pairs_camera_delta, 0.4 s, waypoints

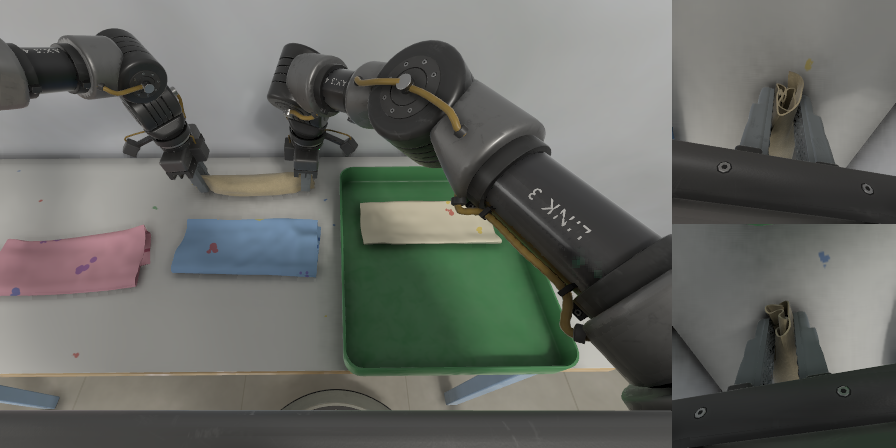R -68 -96 736, -10 56 82, 1 83 -56, 18. L -298 -94 734, 11 55 83, -1 -83 56, 19. Base. Head 0 55. Camera 567, 0 -57 -82

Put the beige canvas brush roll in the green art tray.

R: position x=+0 y=+1 z=+0 rotation rx=+0.0 ry=+0.0 rz=+0.0 grip=-8 | L: position x=+0 y=+0 z=+0 grip=-8 | base forward=+0 left=+0 turn_left=+0.0
